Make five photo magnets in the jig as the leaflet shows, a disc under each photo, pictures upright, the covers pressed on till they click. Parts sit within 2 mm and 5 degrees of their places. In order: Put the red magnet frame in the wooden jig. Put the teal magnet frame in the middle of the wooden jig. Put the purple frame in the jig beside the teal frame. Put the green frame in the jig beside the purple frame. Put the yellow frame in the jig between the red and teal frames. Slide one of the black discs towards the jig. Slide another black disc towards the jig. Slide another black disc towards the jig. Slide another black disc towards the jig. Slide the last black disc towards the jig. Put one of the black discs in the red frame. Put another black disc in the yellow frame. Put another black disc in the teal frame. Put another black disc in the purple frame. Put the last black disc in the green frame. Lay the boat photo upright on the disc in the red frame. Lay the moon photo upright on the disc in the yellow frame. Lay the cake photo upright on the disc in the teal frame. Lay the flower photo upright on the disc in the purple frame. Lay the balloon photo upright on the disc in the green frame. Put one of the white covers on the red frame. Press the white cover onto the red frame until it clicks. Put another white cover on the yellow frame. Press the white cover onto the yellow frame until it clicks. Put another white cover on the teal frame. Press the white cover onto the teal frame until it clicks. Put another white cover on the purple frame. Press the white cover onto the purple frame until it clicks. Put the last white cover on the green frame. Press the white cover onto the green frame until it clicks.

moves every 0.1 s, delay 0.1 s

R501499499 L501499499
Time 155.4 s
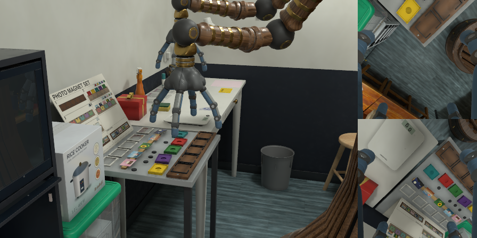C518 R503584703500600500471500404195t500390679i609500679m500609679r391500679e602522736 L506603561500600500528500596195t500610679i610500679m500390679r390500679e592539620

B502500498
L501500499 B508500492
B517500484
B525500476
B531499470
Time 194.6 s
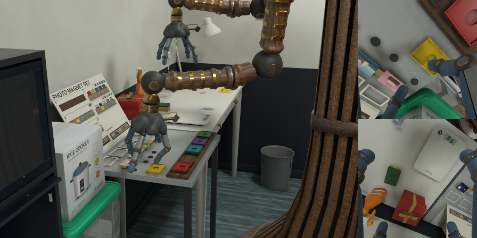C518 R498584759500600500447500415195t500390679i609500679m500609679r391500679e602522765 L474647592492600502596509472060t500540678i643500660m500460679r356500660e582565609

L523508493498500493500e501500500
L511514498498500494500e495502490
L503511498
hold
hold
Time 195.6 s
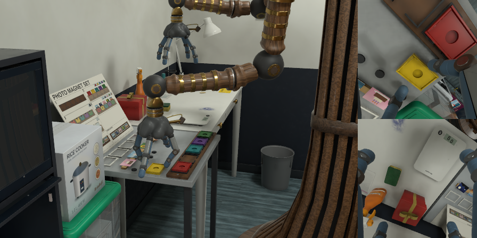C518 R498584760500600500447500415195t500390679i609500679m500609679r391500679e602522765 L480651590500600500596500472060t500540678i643500660m500460679r356500660e582565609

hold
hold
L501505499
L502510498
L502510497
L501506498
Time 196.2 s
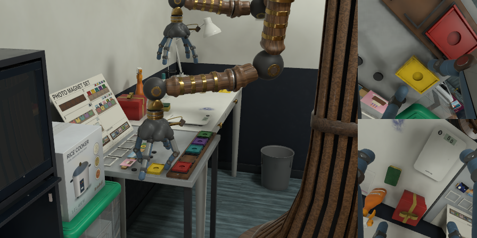C518 R498584760500600500447500415195t500390679i609500679m500609679r391500679e602522765 L480655590500600500596500472060t500540678i643500660m500460679r356500660e581565608

hold
L501501500
Lm500499500
Lt500501501m500499501
Lt500498501i503500497m500502501r498500498
Lt500496500m500504500
Lt500495500m500505500
Lt500497499i503500498m500505499r498500498
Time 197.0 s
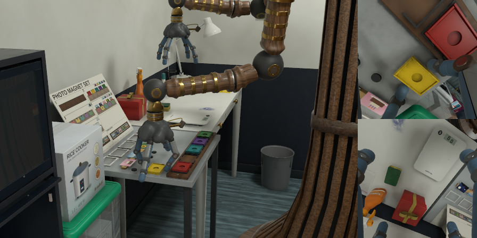C518 R498584760500600500447500415195t500390679i609500679m500609679r391500679e602522764 L480655589500600500596500472055t500537679i642500661m500463679r357500661e581565608

Lt500498499i501500499m500504499r500500499
Lt500497499i499500501r501500501
Li496500503r501500500
hold
hold
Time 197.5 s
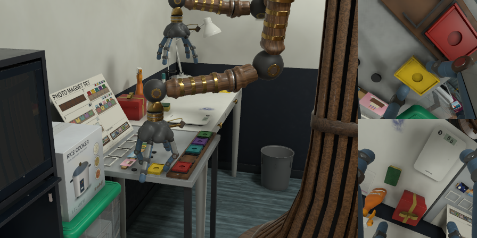C518 R498584760500600500447500415195t500390679i609500679m500609679r391500679e602522765 L480655589500600500596500472050t500535678i640500662m500465678r361500663e581565608

L501495500i496500503r504500503
L502489500i495500503
L505481503m500503499
L512476506i498500502r503500502
L524480515e519492527
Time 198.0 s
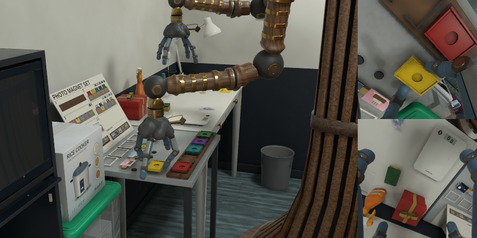C518 R498584759500600500447500415195t500390679i609500679m500609679r391500679e602522765 L481649590500600500596500472050t500535678i634500666m500465679r365500666e584564614

L536488522e528488535
L542495525e533485537
L543499525i501500499e534483534
L541501524e532483528
L536504521e527483523
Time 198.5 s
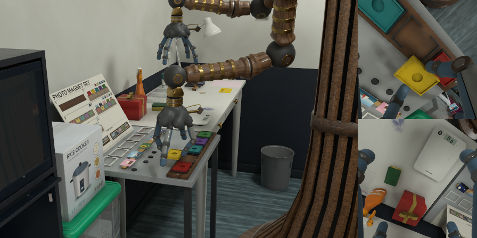C518 R498584760500600500447500415195t500390679i609500679m500609679r391500679e602522765 L501645603499600500596501472050t500535678i635500667m500465679r366500667e602555633

L524508513i499500500e513486521
L513510506e500489520
L505509502e495495512
L501506500e496499503
hold
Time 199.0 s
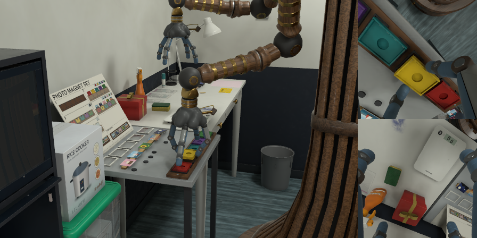C518 R498584760500600500447500415195t500390679i609500679m500609679r391500679e602522765 L510649608500600500596500472050t500535678i634500667m500465679r366500667e605550641

hold
hold
L501500499500501500500
hold
L500500499
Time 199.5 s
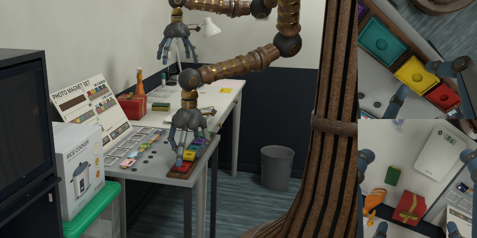C518 R498584760500600500447500415195t500390679i609500679m500609679r391500679e602522765 L510649608500600500596500471050t500535678i634500667m500465679r366500667e606550640

hold
hold
hold
L500500498
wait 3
L500503499
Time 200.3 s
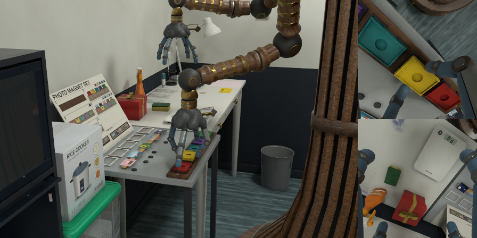C518 R498584760500600500447500415195t500390679i609500679m500609679r391500679e602522765 L510649608500600500596500471050t500535678i634500667m500465679r366500667e605550640

L500506499
L500506499
L501504499
L501502499
hold
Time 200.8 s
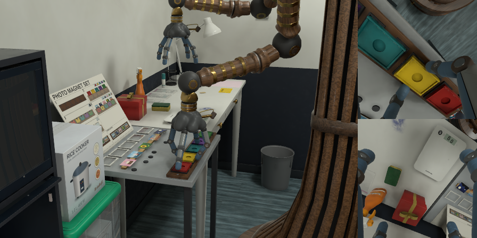C518 R498584760500600500447500415195t500390679i609500679m500609679r391500679e602522765 L510652608500600500596500471050t500535678i634500667m500465679r366500667e605551640

hold
Lt500499500m500502500
L500499499t500501500m500501500
Lm500499500
L500498499t500502500m500498500
L500491499497500501500t500502500m500497500
L496484502494500502500t500503500i502500499m500497500r498500499
L482482511492500502500i507500495m500497500r493500495
L467485519491500503500t500502500i509500494r491500493
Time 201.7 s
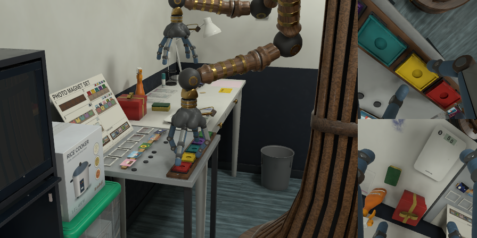C518 R498584760500600500447500415195t500390679i609500679m500609679r391500679e602522765 L508647609498600494596500471057t500539679i636500666m500462679r365500666e605549642

L457491523490500503500i508500494r492500493
L453496525490500503500i505500496r494500495e469508496
L454498525490500504500i502500498
L458498523491500504500i501500499
L469498518492500504500i502500498
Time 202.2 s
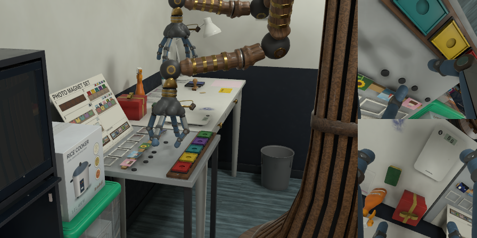C518 R498584760500600500447500415195t500390679i609500679m500609679r391500679e602522765 L484644622494597475596499472060t500540679i644500660m500460679r355500658e589552642

L479498511494501504500
L490498506497501503500
L498499501r499500500
hold
hold
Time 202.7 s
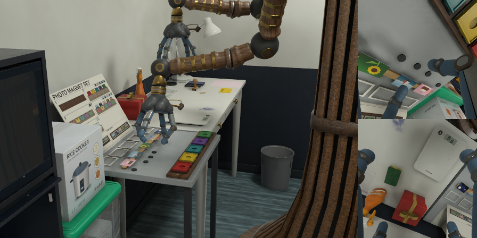C518 R498584760500600500447500415195t500390679i609500679m500609679r391500679e602522765 L476643626490594467596500472060t500540679i643500660m500460679r353500657e585552642

hold
hold
Lt500504501m500496501
Lt500520506m500480505
Lt500540506m500455505
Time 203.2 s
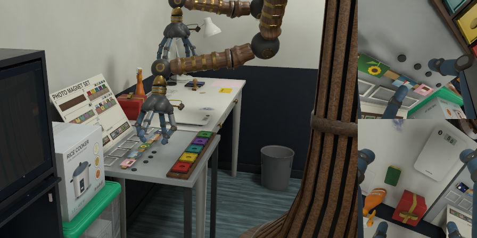C518 R498584760500600500447500415195t500390679i609500679m500609679r391500679e602522765 L476643626490594467596500471073t500547681i643500660m500454681r355500659e585552642

Lt500557500m500444500
Lt500547495m500451495
Lt500528494
Lt500511496
hold
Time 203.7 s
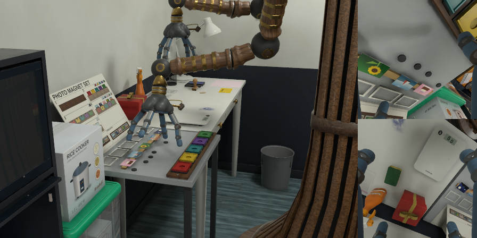C518 R498584760500600500447500415195t500390679i609500679m500609679r391500679e602522765 L476643626490594467596500471195t500609679i643500660m500392680r355500659e585552642

hold
hold
L501505499t500486500m500505499
L501510499m500510499
L501511499t500489500m500511500
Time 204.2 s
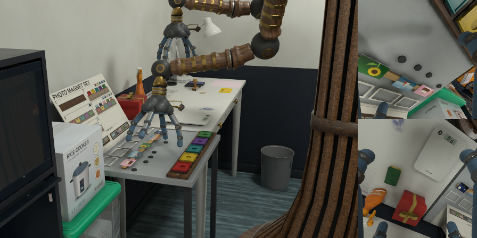C518 R498584760500600500447500415195t500390679i609500679m500609679r391500679e602522765 L476645626490594467596500471182t500598679i643500660m500397679r355500659e584552641

L501508499t500494500m500511500
L505505498t500496500m500512500
L509502497t500496500m500511500
L512501496t500495500m500511500
L513501495t500493500m500512500
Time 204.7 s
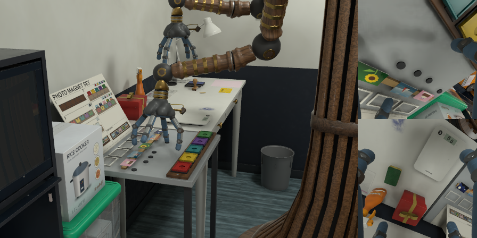C518 R498584760500600500447500415195t500390679i609500679m500609679r391500679e602522765 L479647625490594468596501472156t500590679i645499659m500414679r355500659e587553640

L513501495t500492500m500512500
L512500495t500492500m500512500
L507496496t500492500i501501499m500512500
L503493498t500493500m500512500
L501494499t500492500m500512500
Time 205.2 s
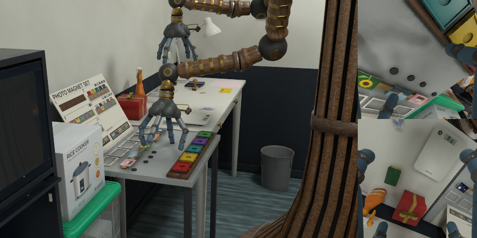C518 R498584760500600500447500415195t500390679i609500679m500609679r391500679e602522765 L484646624490594468596501471125t500578679i644500659m500433679r355500659e592553639

Lt500492500m500512500
Lt500491500m500512500
Lt500489500m500512500
Lt500488500m500512498
Lt500488500m500512493
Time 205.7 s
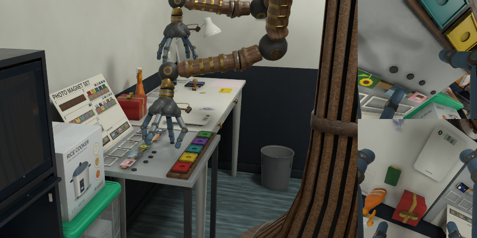C518 R498584760500600500447500415195t500390679i609500679m500609679r391500679e602522765 L484645624490594467596500471091t500562679i644500660m500451679r355500659e592553639

Lt500488500m500512490
Lt500487500m500511487
Lt500487494m500512490
Lt500488489m500511494
Lt500489486m500510498
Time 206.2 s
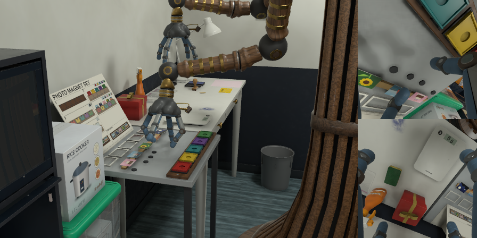C518 R498584760500600500447500415195t500390679i609500679m500609679r391500679e602522765 L484645624490594467596500471051t500541673i644500660m500470663r355500659e592553639

Lt500489490m500506500
Lt500490495
Lt500493498
L501497500t500495499
L501495501501500499500t500496500
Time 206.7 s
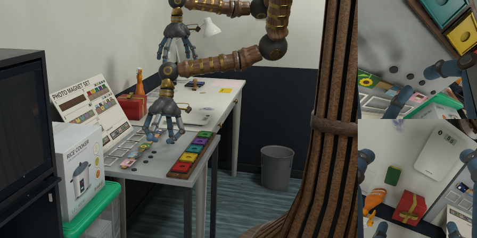C518 R498584760500600500447500415195t500390679i609500679m500609679r391500679e602522765 L484645624490594467596500471032t500527663i644500660m500476663r355500659e592553640

L500494506504500498500t500507502m500502499
L500495511508500498500t500499500i503500497m500501500
L502497516512500497500t500497499
L502498520514500496500
L501499524515500495500
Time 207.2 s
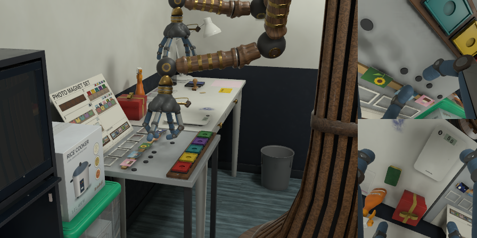C518 R498584760500600500447500415195t500390679i609500679m500609679r391500679e602522765 L484643632495598483596500471028t500525663i644500660m500477663r355500659e590551643

L501499526516500495500
L501500525517500495500
L501500526517500495500
L501500527517500495500e481492510
L502499526517500495500e481492510
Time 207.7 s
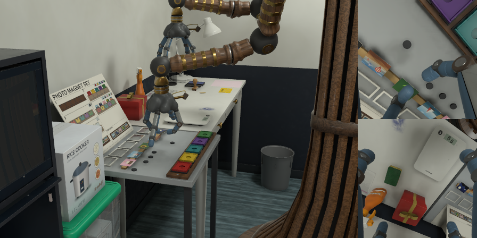C518 R498584760500600500447500415195t500390679i609500679m500609679r391500679e602522765 L485643648504599513596500471028t500524663i643500660m500477663r355500659e583547649

L502499526515500496500
L501500526513500496500
L502501524509500497500
L502503521505500499500
L501505516
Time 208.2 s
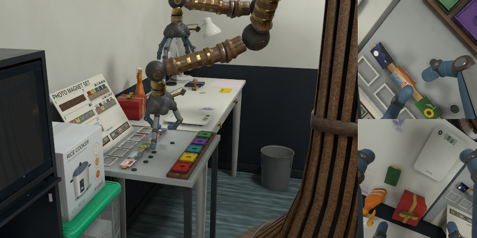C518 R498584760500600500447500415195t500390679i609500679m500609679r391500679e602522765 L485644663510594532596500471028t500524663i643500660m500477663r355500659e577545652

L501508509
L501508503
L501507499
L505503496
L511501495
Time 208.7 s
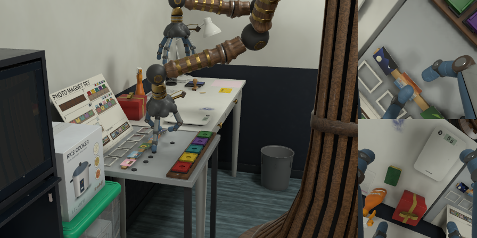C518 R498584760500600500447500415195t500390679i609500679m500609679r391500679e602522765 L486647666510594532596500471028t500524663i643500660m500477663r355500658e577545651

L514501495r499500499
L516500495r499501499
L516500495r499501499
L515500495e507498502
L510497496
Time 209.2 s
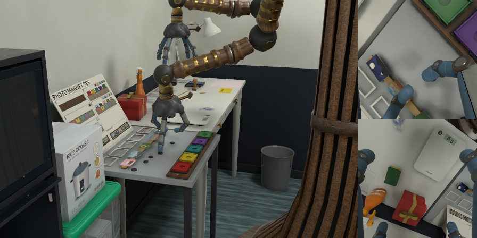C518 R498584760500600500447500415195t500390679i609500679m500609679r391500679e602522765 L494647663509594532596501471028t500524663i643500660m500477663r354500658e585545651

L504492498
L496490494
L489490490
L479495482
L471500475
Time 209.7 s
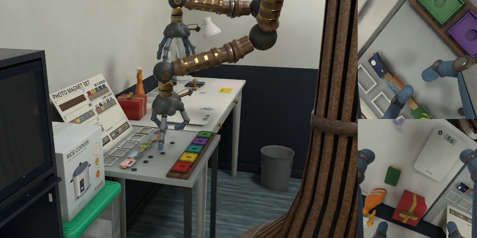C518 R498584760500600500447500415195t500390679i609500679m500609679r391500679e602522765 L490644659510594532596500471028t500524663i643500660m500477663r355500659e581545651

L476507479
L488512488
L500509495
L509503496
L513501496r498500498
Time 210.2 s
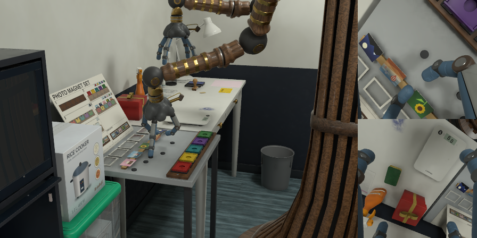C518 R498584760500600500447500415195t500390679i609500679m500609679r391500679e602522765 L484647653510594532596500471028t500524663i643500660m500477663r354500658e576548647

L514501495
L513501495
L511500496
L508497497
L504492498e498497505
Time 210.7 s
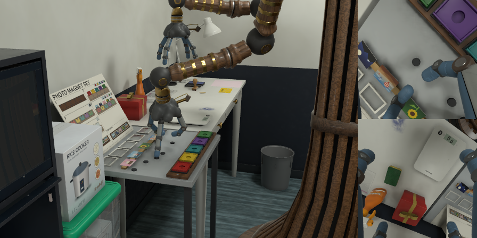C518 R498584760500600500447500415195t500390679i609500679m500609679r391500679e602522765 L490647651509594532596500471028t500524663i643500660m500477663r354500658e582548647

L497490495r499501499
L490490491r499500499
L480494482
L472500475
L477508478r498500498
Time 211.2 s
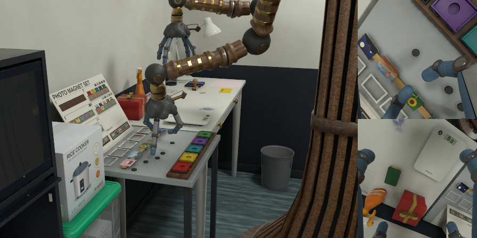C518 R498584760500600500447500415195t500390679i609500679m500609679r391500679e602522765 L482644644510594532596500471028t500524663i643500660m500477663r355500659e573549644

L489512488
L501509494
L509503496r498500498
L513501496
L514501496
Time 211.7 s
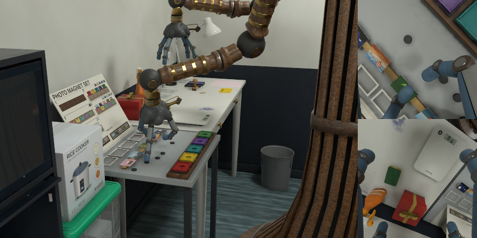C518 R498584760500600500447500415195t500390679i609500679m500609679r391500679e602522765 L482647640509594532596500471028t500524663i643500660m500477663r355499659e573551642

L513500496r498501498
L513500497r498501497
L509497498
L504493499r497501497
L498490497
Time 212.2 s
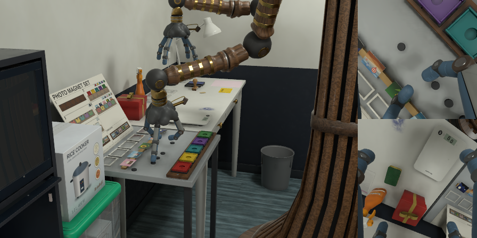C518 R498584760500600500447500415195t500390679i609500679m500609679r391500679e602522765 L487646639509594532596500471028t500524663i643500660m500477663r357500660e577551642

L492490492r497500497e487499500
L482493482e476502493
L473497473e467504485
L479499477
L492500490r497500497
